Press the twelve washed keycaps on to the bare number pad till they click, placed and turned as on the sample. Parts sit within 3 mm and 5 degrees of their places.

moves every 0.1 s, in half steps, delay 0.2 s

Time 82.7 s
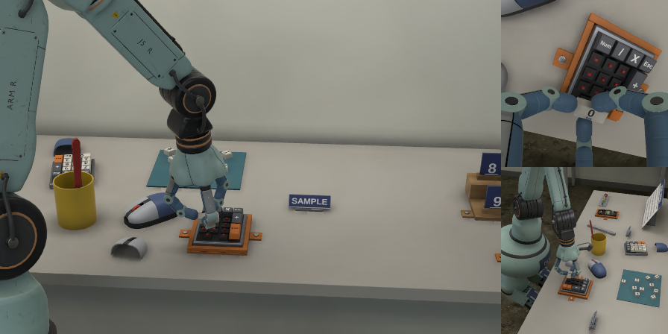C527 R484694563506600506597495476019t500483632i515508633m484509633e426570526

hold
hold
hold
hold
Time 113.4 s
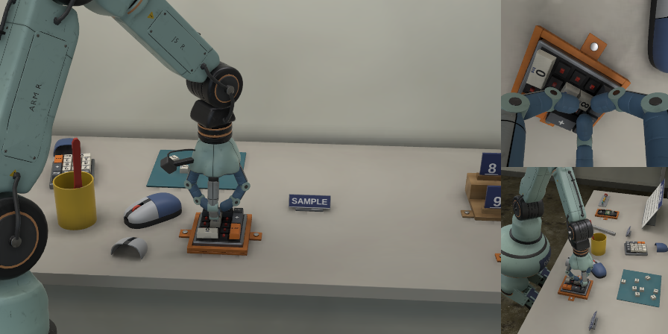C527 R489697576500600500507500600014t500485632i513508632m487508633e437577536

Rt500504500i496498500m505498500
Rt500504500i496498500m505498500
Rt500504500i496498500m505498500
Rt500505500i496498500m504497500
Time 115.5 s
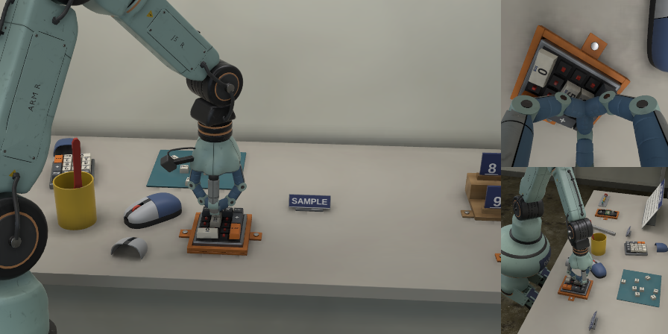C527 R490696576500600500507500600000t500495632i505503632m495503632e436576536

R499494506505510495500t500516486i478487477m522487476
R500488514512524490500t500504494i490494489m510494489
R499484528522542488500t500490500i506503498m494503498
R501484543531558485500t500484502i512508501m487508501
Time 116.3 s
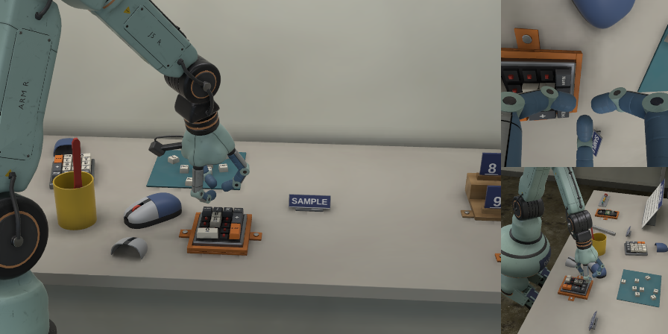C527 R490691588518596522554472579022t500480633i516510632m484510632e430573532

R504492576534584524500t500501500i500499500m500499500
R503496578530582529500
R503500580527584533500
R503504580525584535500
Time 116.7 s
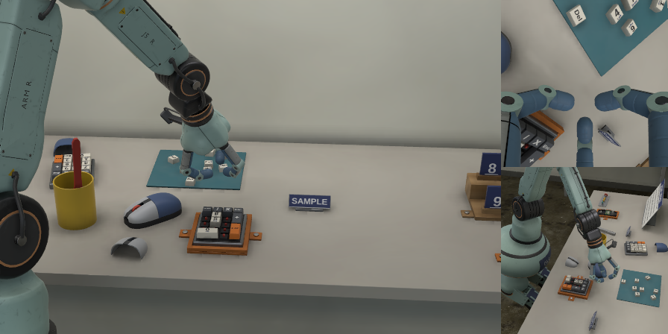C527 R491689604524591534592467522025t500480633i518510632m482510633e430574534

R503508578516584539500
R504514576507584542500
R504524572495586542500
R505534566483584542500
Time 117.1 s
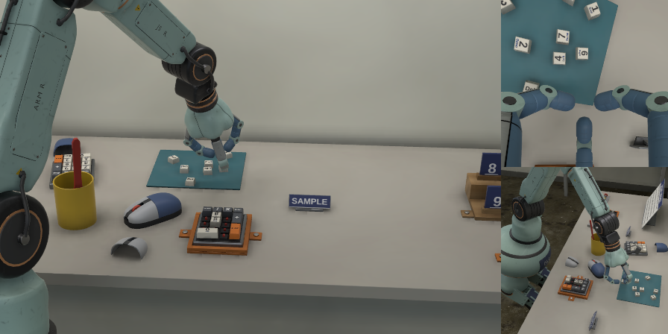C527 R491690621520592533591494460024t500480633i518510632m482510633e434580544

R506538550476572534500
R505536533473558528500
R501526516477540518500
R501518508484524511500
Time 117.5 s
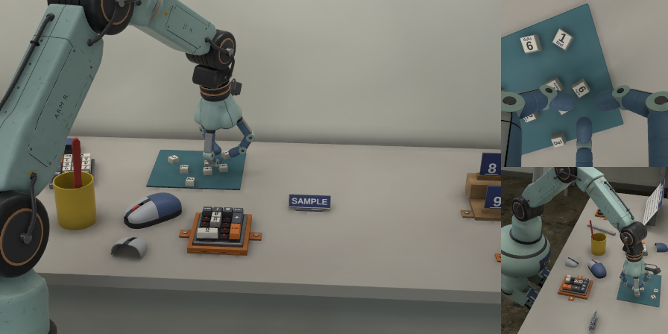C527 R492698633507599511554506416024t500480633i518510632m482510633e443594559

R500508502493512505500
R500502500498504502500
hold
hold
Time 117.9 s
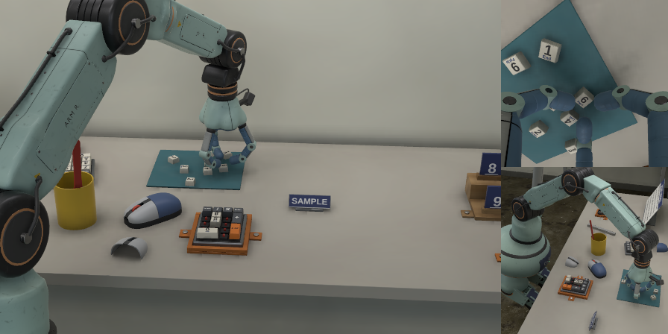C527 R492701634500600500540500408024t500480633i518510632m482510633e448605566

R502510502
R502518500
R502518500
R500510500
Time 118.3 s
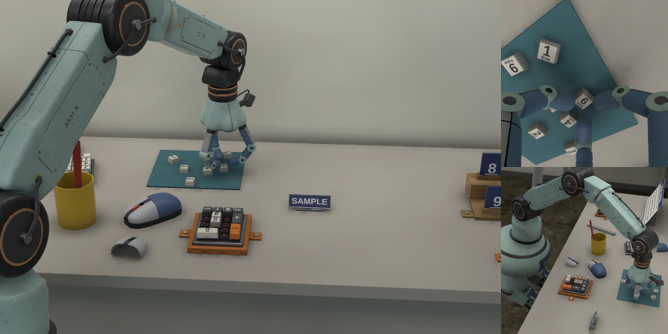C527 R492703634500600500540500408024t500480633i518510632m482510633e448605567

R500504500
R500502500
hold
hold
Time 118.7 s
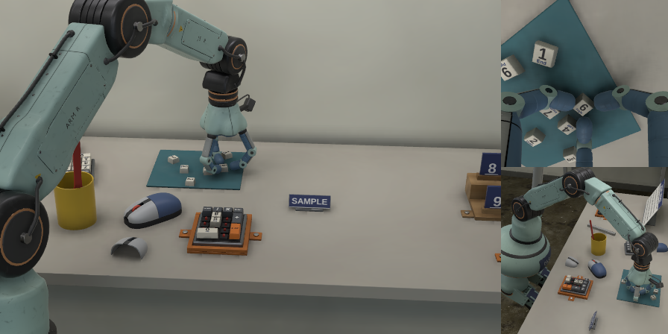C527 R492705634500600500540500408024t500480633i518510632m482510633e448606567

Rt500505500i496498500m505498500
hold
Rt500505500i496498500m505498500
Rt500500499i496498500
Rt500500499i499500500m501499499
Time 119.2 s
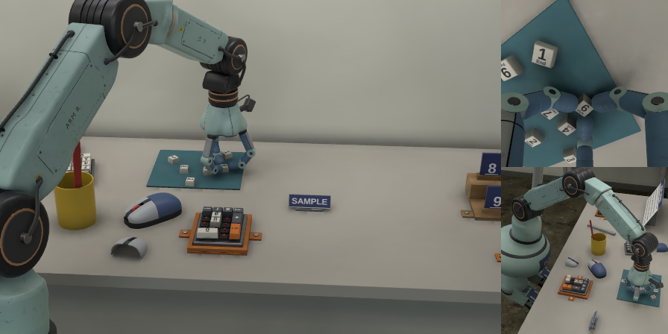C527 R492705634500600500540500408017t500484633i515508633m486509633e448606567

Rt500501499i499499499
R500498500m502499498
R500488500
R500476498502498498500
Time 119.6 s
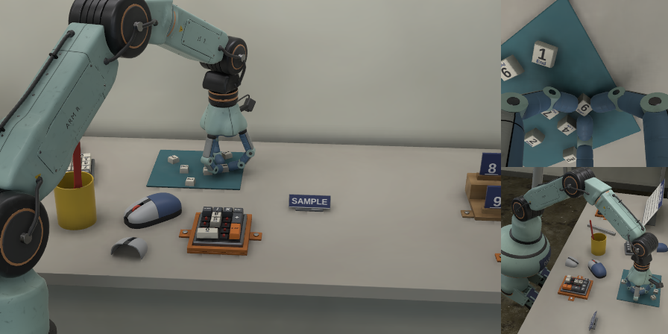C527 R492705634500600500540500408016t500484633i514508633m486509633e448606567

R500462490513486492500
R498452473525474482500m501498499
R498444441536458469500t500501499
R499444411539446460500
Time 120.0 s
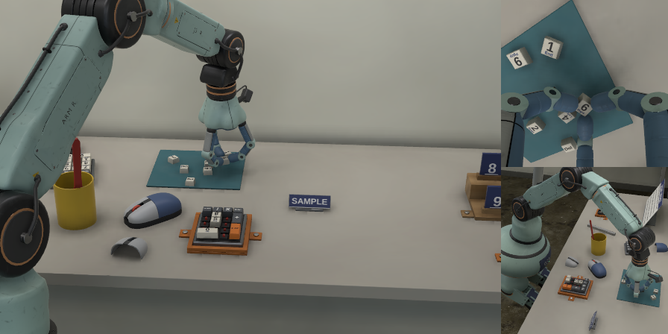C527 R492699633504600507546505412016t500484633i515508633m486509633e446601564

R501452385525440458500
R503468373507440459500
R504486369490438464500
R504500369476438472500
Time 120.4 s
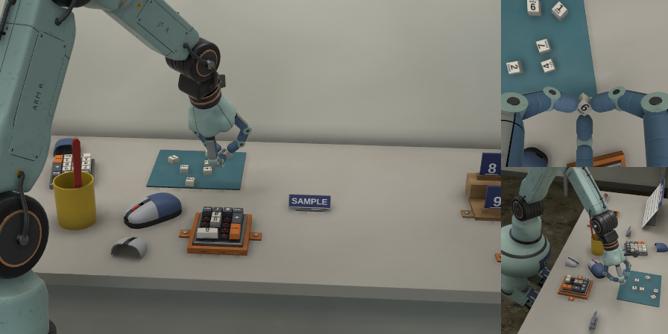C527 R493688617521592533575506434016t500484633i514508633m486508633e434579542

R506514369465436482500
R506526379457438493500
R507536400454444510500
R506540428451454526500
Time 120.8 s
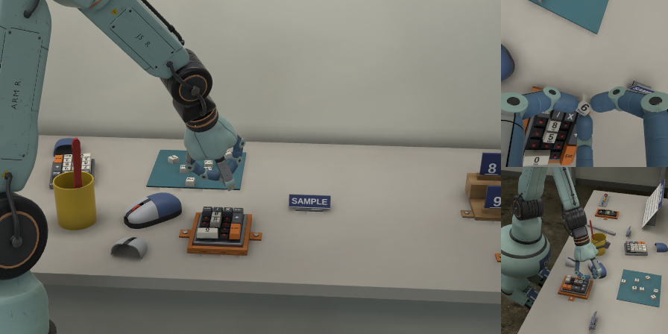C527 R494687585525592530596480481016t500484633i514508633m486508633e427571528

R507534459459470528500
R505528481470482523500
R501516492481490515500
hold
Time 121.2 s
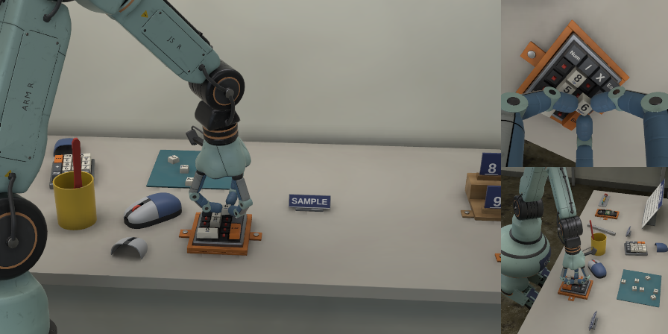C527 R495694571505600506599494515016t500484633i514508633m486508633e434574532

hold
hold
hold
R500502500
R500502502
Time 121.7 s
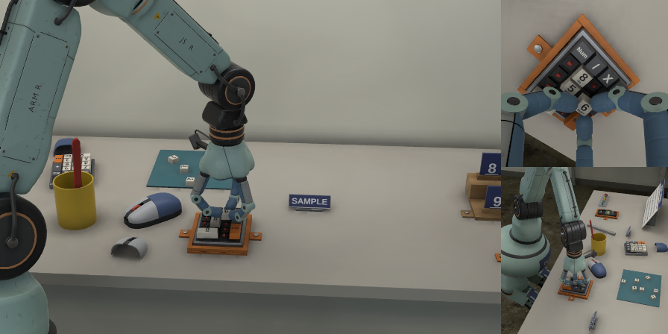C527 R495696571500600500598500518016t500484633i514508633m486508633e438576535

hold
hold
hold
R498504498500510500500
R498508498500518500500
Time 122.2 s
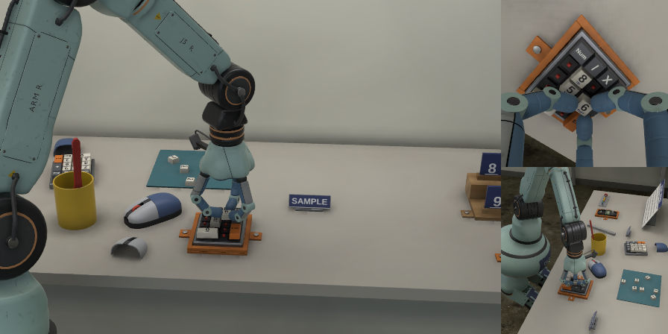C527 R495696571500600500598500518016t500484633i514508633m486508633e438577535

R498508500500514500500
R500506500
R500506500
R500506500
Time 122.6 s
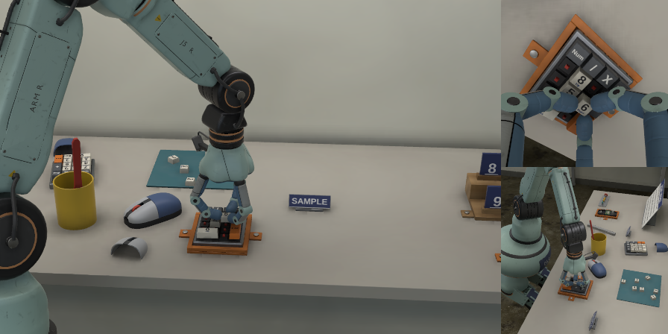C527 R494697571500600500600500509016t500484633i514508633m486508633e439577535

hold
R500500500
hold
hold
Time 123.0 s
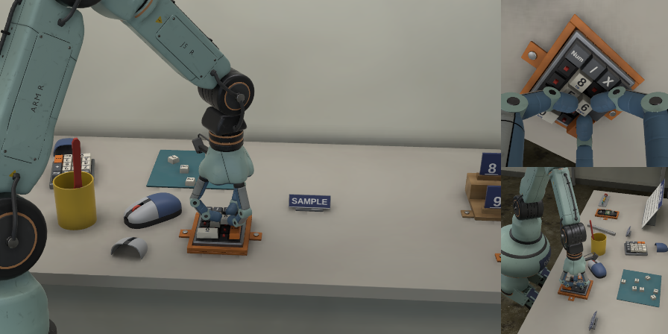C527 R494698570500600500600500509016t500484633i514508633m486508633e439577536

hold
R500498498
hold
hold
R500502500
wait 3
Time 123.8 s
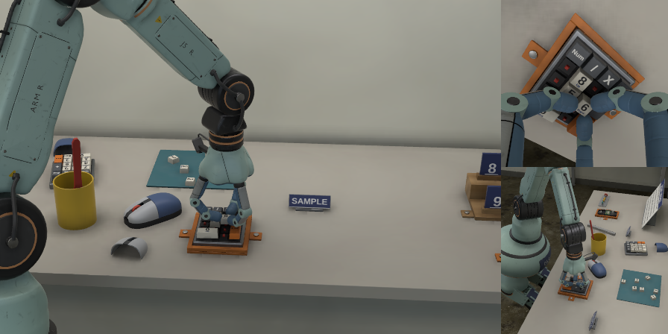C527 R494698570500600500600500509016t500484633i514508633m486508633e439577536

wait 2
Rt500501500m501500500
Rt500500501i499500500m501500500
Rt500498500i502501500m498501500
Rt500496500i503502500m497502500
hold
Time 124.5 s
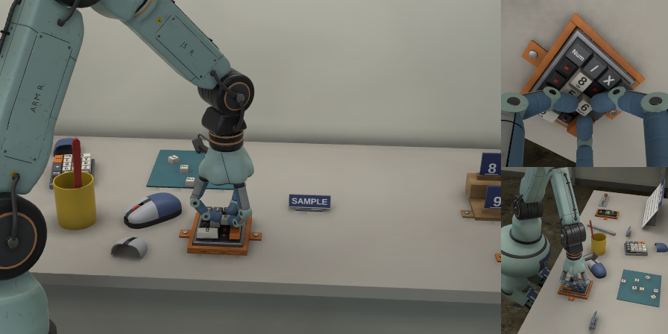C527 R494698570500600500600500509016t500484633i514508633m486508633e439577536

Rm498501500
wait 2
R500498502
R500494502
R500494500
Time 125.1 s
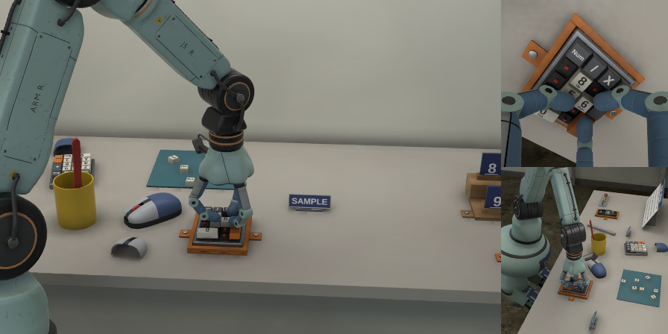C527 R494698570500600500600500509023t500480633i517510633m483510633e439577536

hold
hold
hold
Rt500506500i495498500m504497500
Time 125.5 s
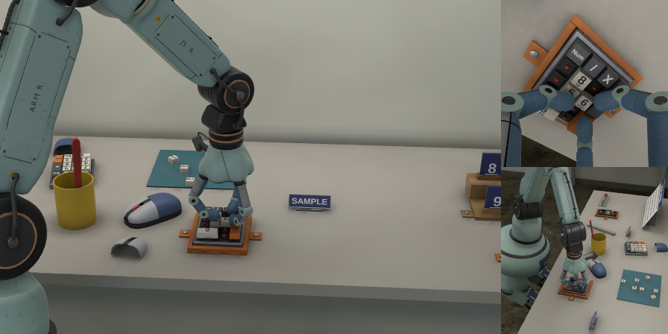C527 R494697570500600500600500509023t500480633i517510633m483510633e439577535

hold
Ri495498500m504497500
Rt500504500i495497500m505498500
Rt500504500i496497500m505498500
Rt500504500i496497500m505498500
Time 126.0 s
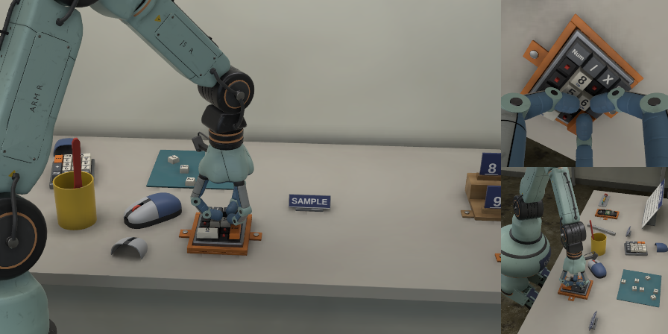C527 R494697570500600500600500509013t500486633i513508633m487507633e439577535

Rt500505500i495497500m505497500
Rt500505500i495497500m504497500
Rt500505500i495497500m504497500
Rt500502498i496498497m503498497
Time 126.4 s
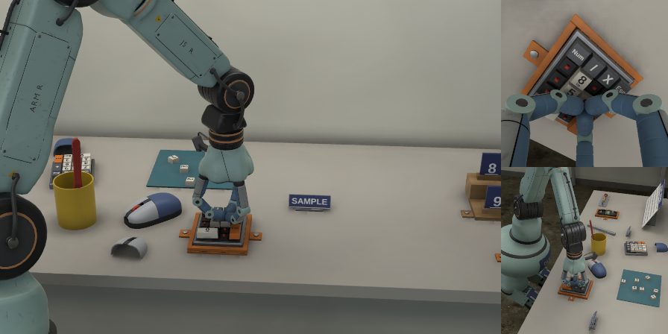C527 R494697570500600500600500509002t500491633i508504633m492505633e439577535

Rt500503498i495497497m505497497
R498502502t500504497i495497496
R497506504t500504498
R500510502
R500514500
R500520500
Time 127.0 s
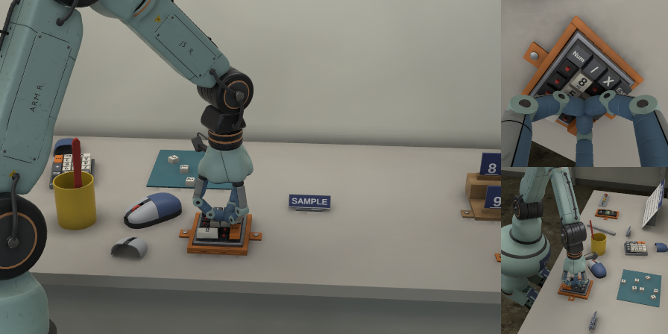C527 R494698571500600500600500509000t500493633i506503634m493504633e439577536

R500522500t500510493i486493489m514492489
R500524500t500516487i478488479m522488479
Rt500520484i474486473m526485473
R498522498
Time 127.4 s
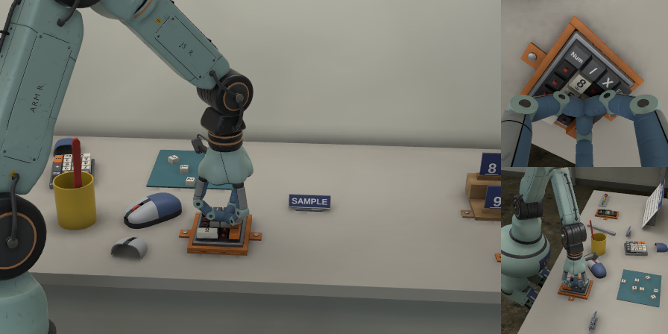C527 R494699571501600500600499509000t500493632i507503632m494503632e439577536

R498510498m524486475
R498490498
R500482498
R500484500m524485473
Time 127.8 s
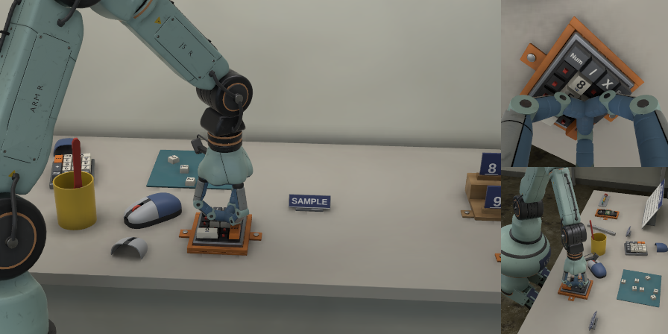C527 R494699571501600500600499509000t500494631i506503631m495504631e439577536

R500494500
hold
hold
R495492507507500493500t500516486i477487476m522487476
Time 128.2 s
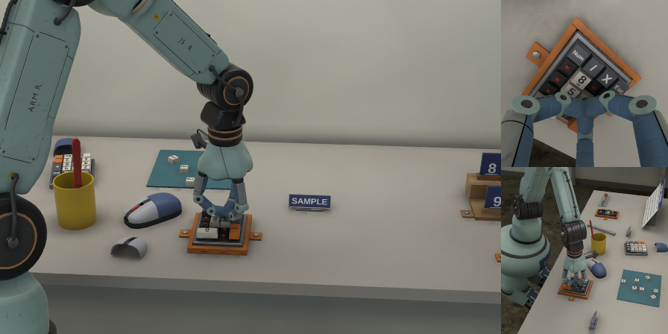C527 R494696571500600500600500509000t500495632i506503632m495504632e438576535

R490482521517502485500t500505493i489494488m510494488
R481476543529504474500t500490500i506504498m493503498
R473476564537504472500t500484502i512508501m487508501
R467478586539504476500t500486503i512508502
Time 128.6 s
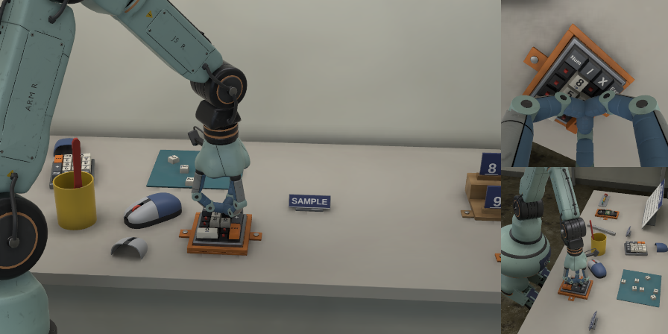C527 R493694573506600506599494508000t500494632i506503632m495503632e435574533

R465480602536504482500
R463484609526504492500t500498500m496502501
R461490611516504503500i501500500m499500500
R463500613511502508500t500501500m500499500
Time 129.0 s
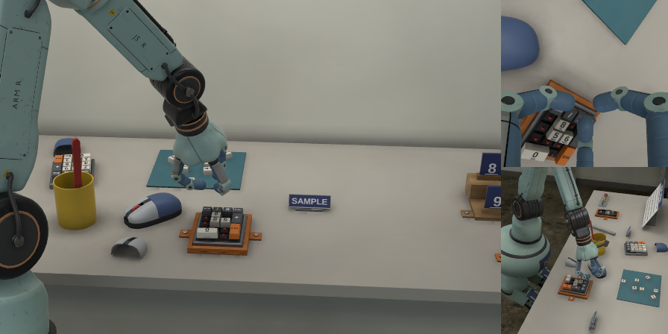C527 R488690588522593528597476502022t500480633i516510632m484510632e426571529

R460510615504502511500t500501500i499499500
R463522611491504517500
R466534606476504522500
R476544583463504524500
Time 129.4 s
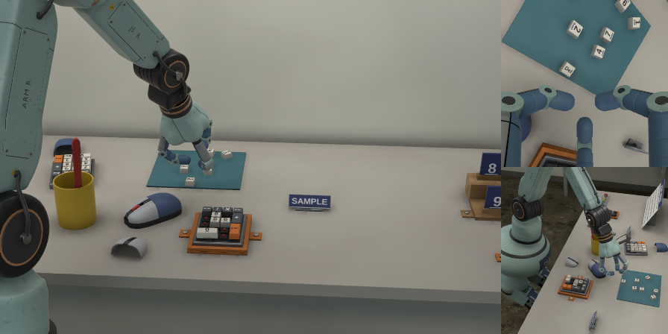C527 R479689616521590537598479496025t500480633i518510633m482510633e428575538

R487546555458502523500
R493536529464502518500
R498526512474502512500
R500512502485500506500
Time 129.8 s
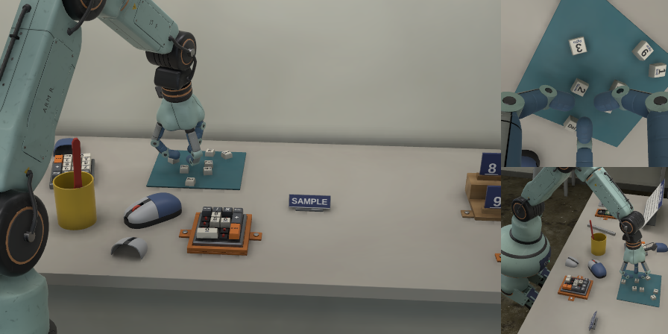C527 R473698633506599513600495496024t500480633i517510633m483510633e435590558

R500504500
hold
hold
R500510500
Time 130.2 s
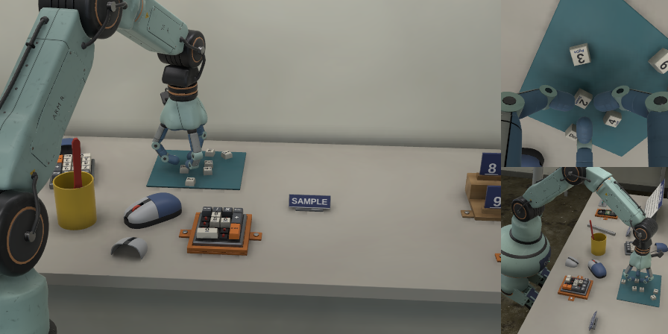C527 R472701634500600499600500496024t500480633i517510633m483510633e438598565

R500520500
R500518500
R500512500
hold
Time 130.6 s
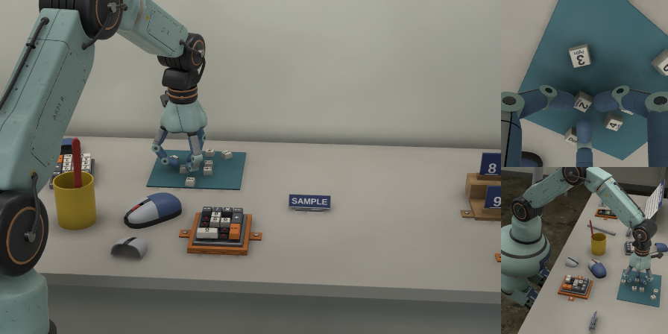C527 R472703634500600500600500496024t500480633i517510633m483510633e438598565

hold
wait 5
Rt500505500i496497500m504497500
hold
Rt500505500i495497500m504497500
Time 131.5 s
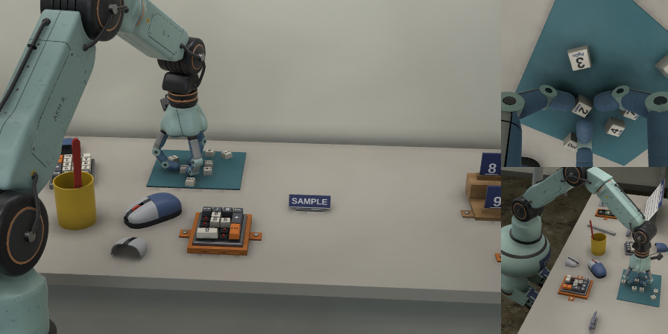C527 R472705634500600500600500496024t500480633i517510633m483510633e438599566

Rt500502500i495498500m502499500
R500500498t500500499i498499499m502500499
hold
R500494500
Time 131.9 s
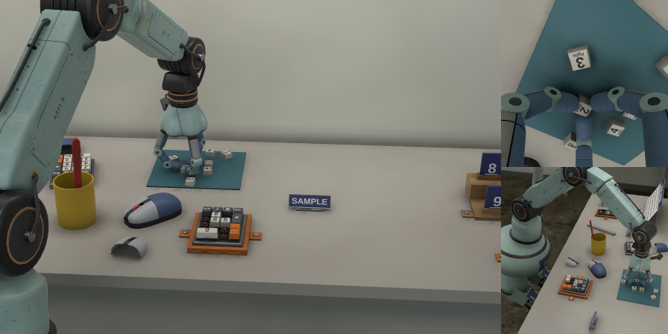C527 R472705634500600500600500496016t500484633i514508634m485508633e438599566

R500484500i499500498
R501470496507494497500
R502458486517482493500m501499499
R506448463527466484500
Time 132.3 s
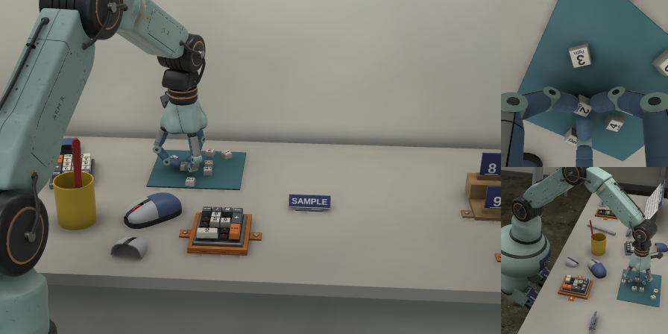C527 R472703634501600501600499497016t500484632i514508633m486508633e438598565

R513444433537452472500
R517448412536444466500
R520462404524446464500
R522474402512446465500
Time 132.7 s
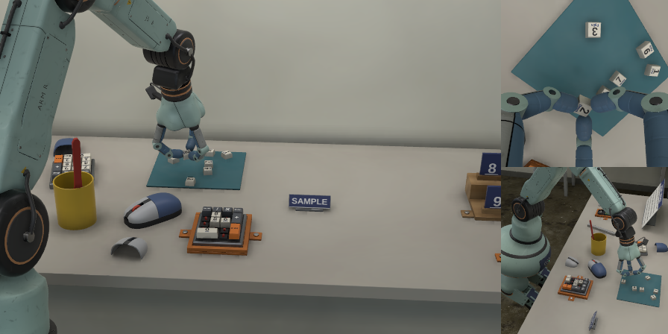C527 R475691624512596525596482523017t500484632i514508632m485508633e432583550

R523484396495444467500
R527492387483442469500
R529500385476442472500
R529510385471440477500
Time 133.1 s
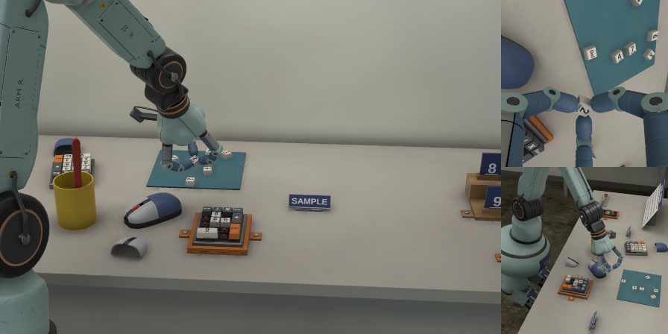C527 R480685603523590537571458556017t500484632i514508632m485508633e424572531

R529520389462438487500
R527530399453440500500
R525536421453450514500
R519536444458460523500i499499500
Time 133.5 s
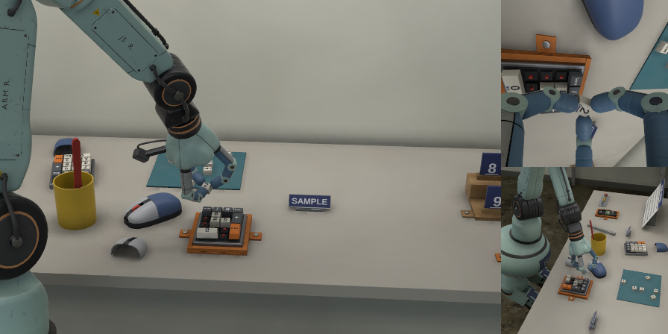C527 R486688578521594526533468589017t500484632i514508632m485508633e421569523

R514532468466472523500
R506524487477482516500
R501512496488492508500
hold
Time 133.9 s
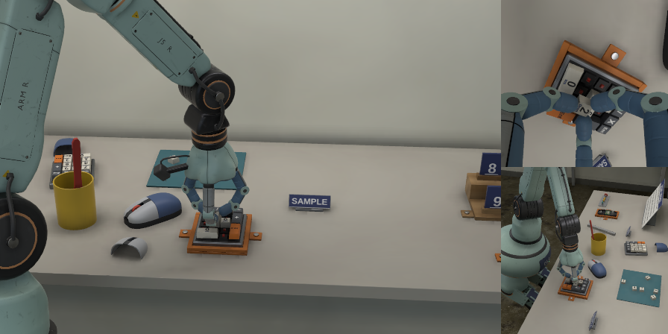C527 R489695567503600503510497599017t500484632i514508633m485508633e432573530

R500500500
hold
R500502500
R498506500500506500500
R496510499500510500500
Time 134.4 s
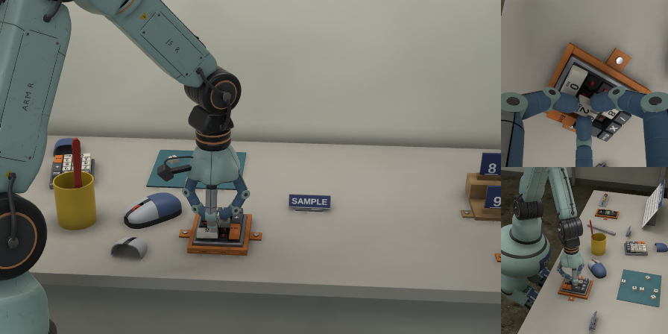C527 R489696567500600500508500600017t500484632i514508633m485508633e434574532

R498508500
R500506500
hold
hold
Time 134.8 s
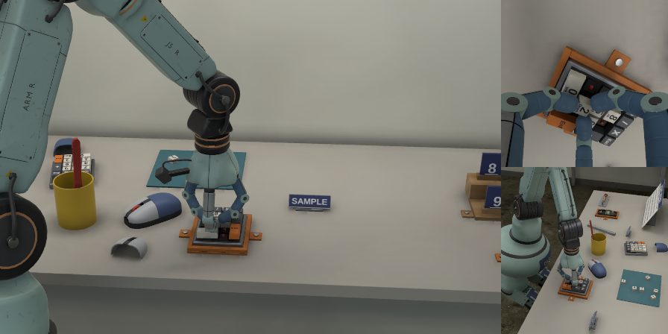C527 R489698567500600500513500599017t500484632i514508633m485508633e435574533

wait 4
Ri499500500m501500500
Rt500499500i501501500m499501500
Rt500496500i503502500m497502500
hold
Rt500498500
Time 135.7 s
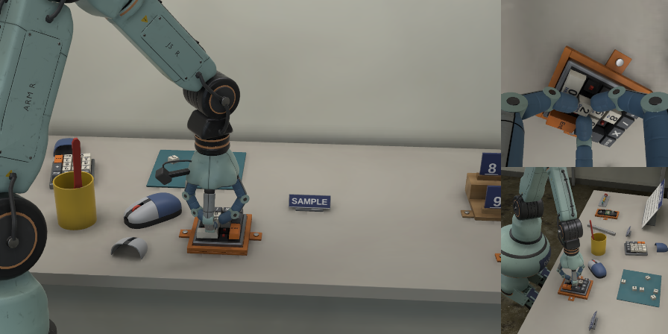C527 R489698567500600500512500599017t500483632i515508633m485508633e435575533

hold
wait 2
R500496500
R500492500
hold
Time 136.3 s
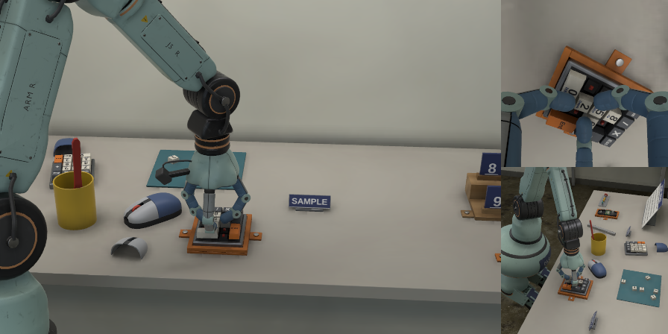C527 R489698567500600500512500599023t500480633i517509633m483510633e435575533

hold
Rt500502500i498500500m502500500
Rt500506500i495498500m505498500
hold
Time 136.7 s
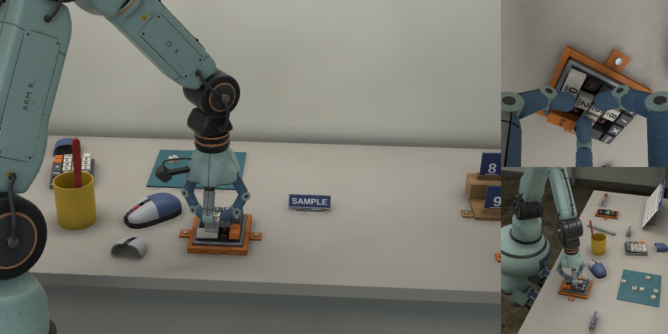C527 R489697567500600500513500599023t500480633i517509633m483510633e434574532

Ri495497500m505497500
Rt500504500i495497500m505497500
Rt500504500i495497499m505497499
Rt500504500i495497499m505497499
